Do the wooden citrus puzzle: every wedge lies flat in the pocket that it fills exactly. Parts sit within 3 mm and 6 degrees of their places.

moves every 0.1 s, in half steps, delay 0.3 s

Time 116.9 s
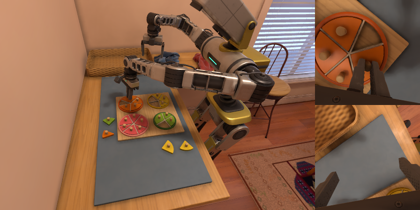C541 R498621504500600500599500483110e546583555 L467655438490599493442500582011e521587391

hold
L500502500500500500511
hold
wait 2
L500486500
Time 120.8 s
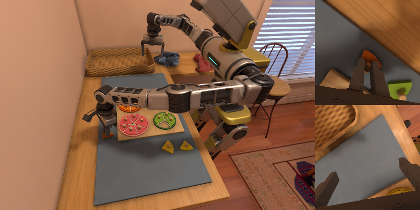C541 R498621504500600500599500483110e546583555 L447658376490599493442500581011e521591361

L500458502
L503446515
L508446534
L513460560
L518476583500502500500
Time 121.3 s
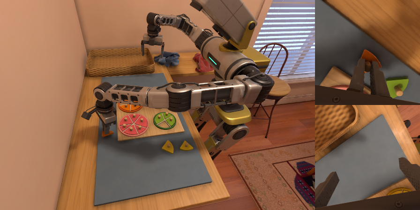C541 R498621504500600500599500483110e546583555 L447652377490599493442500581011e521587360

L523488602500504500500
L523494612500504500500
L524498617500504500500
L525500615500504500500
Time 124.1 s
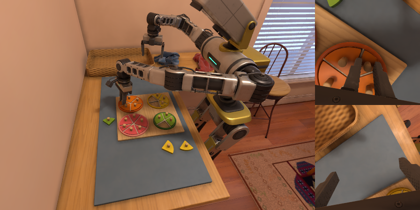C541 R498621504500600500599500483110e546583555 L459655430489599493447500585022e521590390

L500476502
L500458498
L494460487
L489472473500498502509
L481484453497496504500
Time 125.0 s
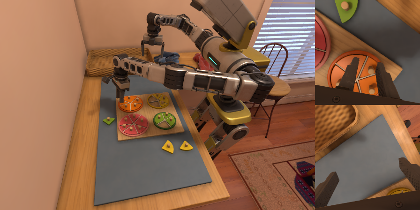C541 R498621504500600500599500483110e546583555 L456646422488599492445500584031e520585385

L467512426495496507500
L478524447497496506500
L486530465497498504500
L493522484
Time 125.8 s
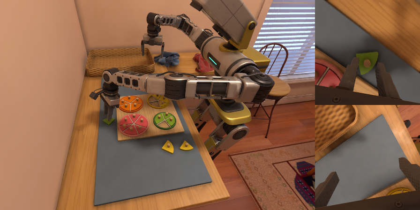C541 R498621504500600500599500483110e546583555 L445651398480597486442500581031e520587374

L500520500
L500536502
L500532502
L500518500500498500500
hold
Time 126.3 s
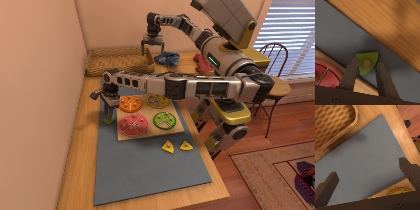C541 R498621504500600500599500483110e546583555 L445654398480597486442500581031e520590375

hold
L500500500502500500469
hold
L498498500500500500500
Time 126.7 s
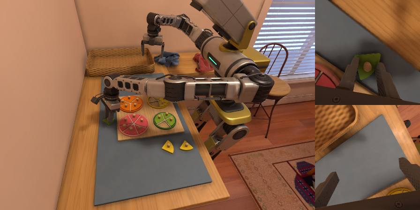C541 R498621504500600500599500483110e546583555 L445658398481597485441500581031e520591376

hold
hold
hold
L502480500
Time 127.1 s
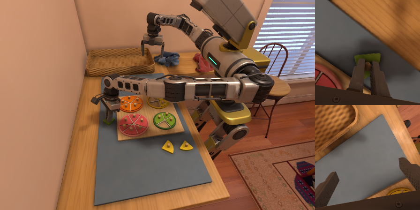C541 R498621504500600500599500483110e546583555 L445658398480597486441500581012e520591375

L502458500500498500500
Re498500500 L511444498500490500500e501458486
L521446496500476500500
L540460492500454500500
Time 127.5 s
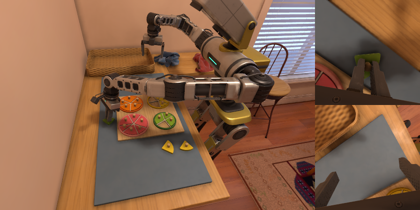C541 R498621504500600500599500483110e546583555 L445656398480597486441500581012e520590375

L557476491500436498500
L570488487500424498500
L578494489500414500500
L580498489500410500500
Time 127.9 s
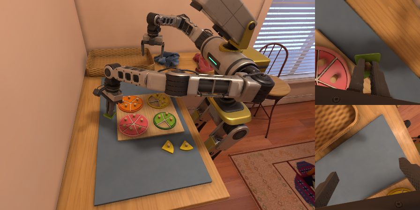C541 R498621504500600500599500483110e546583555 L450646397483597482427500568012e520581370

L582500489500410498500
L582502489500410498500e511482463
L579500491500410500500
L579500493500408500500
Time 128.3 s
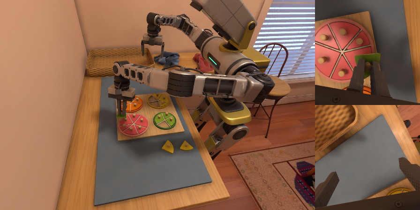C541 R498621504500600500599500483110e546583555 L466644395496597476401499514012e522576362

L581500493500408500500
L579500493500410498500
L578500495500410498500
L576500496500410500500e531482447
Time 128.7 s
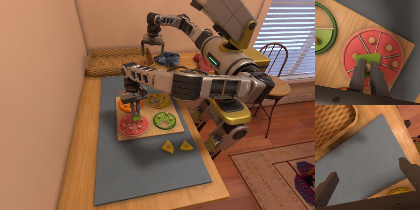C541 R498621504500600500599500483110e546583555 L483644393512597479414500449012e525573353

L574500496500412500500e535480446
L570502497500418498500e537486446
L560506497500426498500e533490456
L543512498500446500500
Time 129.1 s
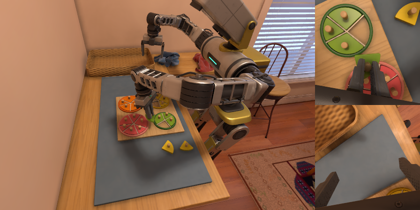C541 R498621504500600500599500483110e546583555 L500644392522597491465500407012e531570342

L527516499500466500500
L513530498500482498500
L504538499
L500528500
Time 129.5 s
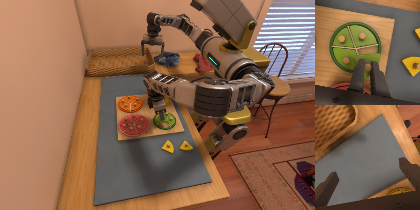C541 R498621504500600500599500483110e546583555 L513645391524597504517500401012e538567332

hold
hold
hold
L500502500
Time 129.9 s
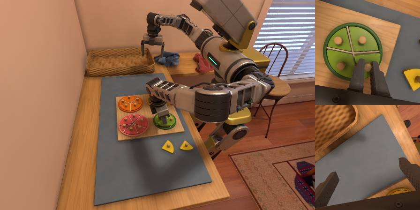C541 R498621504500600500599500483110e546583555 L515651391524597506525500403012e537570331

L500508500
L500514500
L500518500
hold
hold
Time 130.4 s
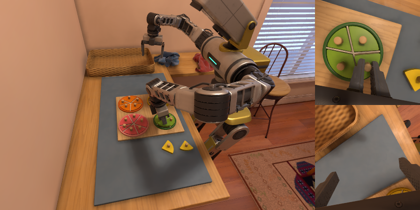C541 R498621504500600500599500483110e546583555 L515652391524597506524500403012e537571331

L500500500500500502500
hold
hold
L500500500500500500510
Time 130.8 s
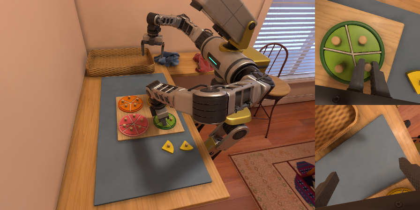C541 R498621504500600500599500483110e546583555 L515655391524597506524500403012e537572331

hold
hold
hold
L500496500
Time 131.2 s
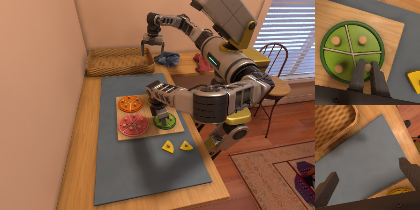C541 R498621504500600500599500483110e546583555 L515655391523597506524500403020e537572331

L500478500
L500458498
L502460488500498502500
L503474476499494506509
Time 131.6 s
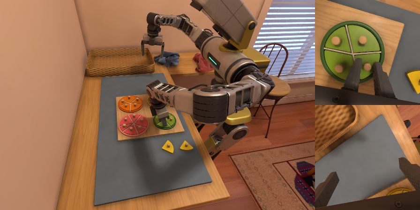C541 R498621504500600500599500483110e546583555 L515654391523597506524500403022e537572331

L504486456496490509500
L506492438495486513500
L509496424495482515500
L510500416493480517500
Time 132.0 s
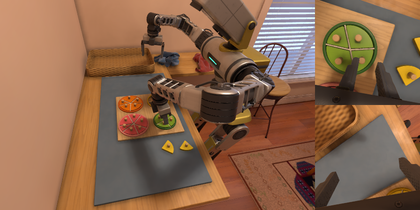C541 R498621504500600500599500483110e546583555 L516647387520598506527500404031e540568328

L509508420493482517500e568500454
L509514431493484515500e561514459
L506524448494488511500e543530468
L505532466495492507500e525530478
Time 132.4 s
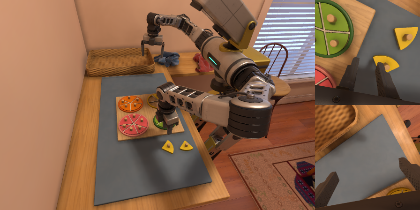C541 R498621504500600500599500483110e546583555 L518646371507600503540500408031e554567317

L501524484e508518491
Le500504498
L500500500
hold
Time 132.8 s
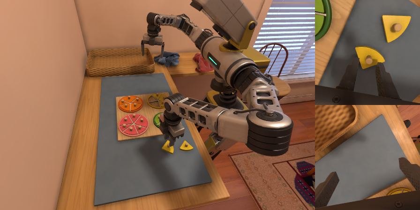C541 R498621504500600500599500483110e546583555 L519652361500600500547500412031e564572310

L500504500
L500520498
L500536498
L500532500
L500518500
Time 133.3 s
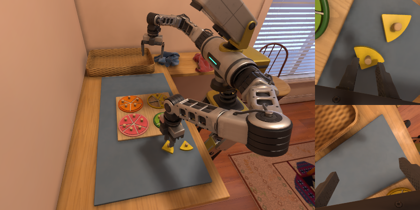C541 R498621504500600500599500483110e546583555 L519652360500600500547500412031e564572310

hold
hold
L500500500502500500469
hold
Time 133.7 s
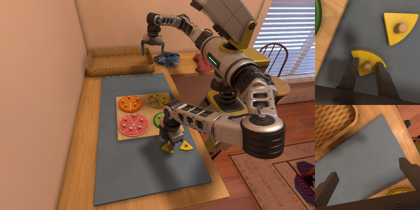C541 R498621504500600500599500483110e546583555 L519658360500600500547500412031e562575310

hold
hold
hold
hold
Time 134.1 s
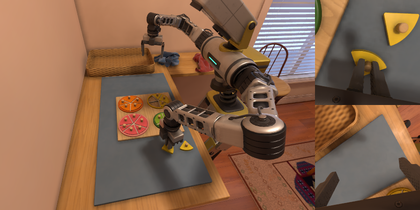C541 R498621504500600500599500483110e546583555 L519658360500600500547501412012e563575310

L500478500
L500458502
L498446512500510500500
L495446524498524498500
L489458545498544500500
L485476564500560500500
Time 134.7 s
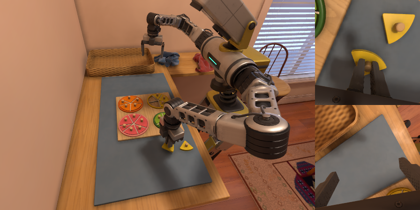C541 R498621504500600500599500483110e546583555 L519652361500600500546501411011e564572310

L483488578500574500500
L481494586502582500500
L481498588502586500500
L481500588500586500500e432496564
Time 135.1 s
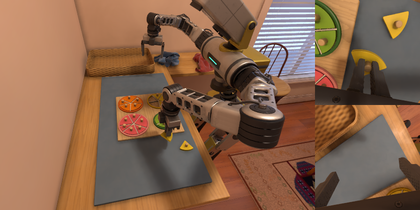C541 R498621504500600500599500483110e546583555 L516645372500600500511500401011e554569316

L483500588500586500500e438496567
L480500590502586500500e444502569
L481500588502586500500
L481500588502586500500
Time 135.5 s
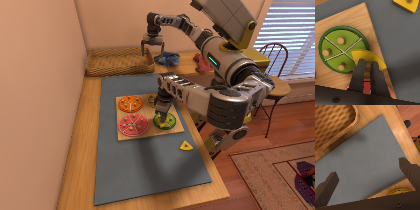C541 R498621504500600500599500483110e546583555 L513644388500600500456500410011e542568326

L481500588500586500500
L481500586500586500500
L484504580502580500500
L484508570502570500500
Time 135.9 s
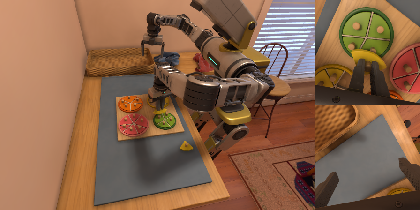C541 R498621504500600500599500483110e546583555 L508644410500600500407500462011e528570346

L488512551500550500500
L494516533500532500500
L497528516502516502500
L499538504
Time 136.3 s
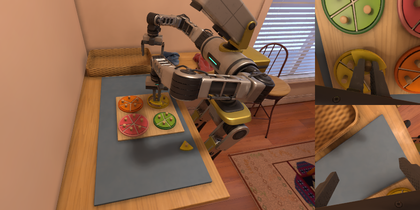C541 R498621504500600500599500483110e546583555 L505645425501600500401501513011e523574357

L500528500500500500500
hold
hold
hold
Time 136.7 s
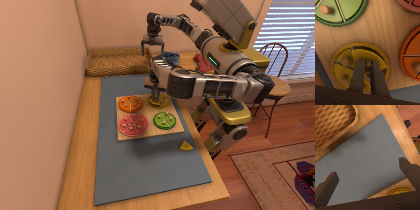C541 R498621504500600500599500483110e546583555 L504651430500600500404500528011e522578362

L500504500
L500508500
L500514500
L500518500
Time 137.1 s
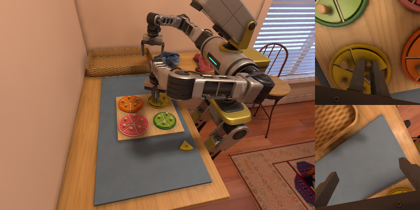C541 R498621504500600500599500483110e546583555 L504652430500600500404500527011e522578362

hold
L500504498
hold
hold
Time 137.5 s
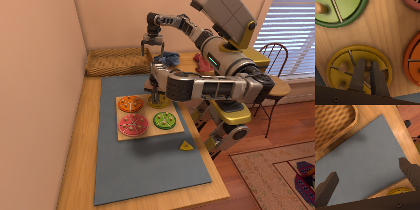C541 R498621504500600500599500483110e546583555 L504655430500600500404500527011e521580363

L500500500500500500510
hold
hold
hold
L500496500
